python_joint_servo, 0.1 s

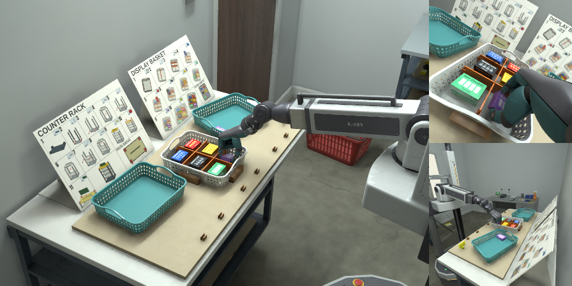R joints -13 77 38 16 -40 -3, 639 198 60, -4 23 -97, 98 20 0, 16, tips 15 20 122, 15 70 123, 7 32 70, -8 28 65, -17 31 57. Torso joints 704. Base. Camera -297 1367 1139, 54 -63 -56, -76 -65 1
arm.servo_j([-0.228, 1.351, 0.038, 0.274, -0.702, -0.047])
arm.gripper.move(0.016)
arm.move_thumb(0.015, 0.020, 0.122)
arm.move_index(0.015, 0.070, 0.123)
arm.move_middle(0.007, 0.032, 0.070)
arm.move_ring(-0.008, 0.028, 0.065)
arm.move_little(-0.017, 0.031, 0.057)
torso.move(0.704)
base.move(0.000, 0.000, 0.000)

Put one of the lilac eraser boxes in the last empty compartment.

arm.servo_j([-0.228, 1.349, 0.038, 0.274, -0.700, -0.048])
arm.move_thumb(0.015, 0.019, 0.122)
arm.move_index(0.015, 0.071, 0.123)
arm.move_middle(0.007, 0.032, 0.071)
arm.move_ring(-0.009, 0.028, 0.065)
arm.move_little(-0.016, 0.031, 0.058)
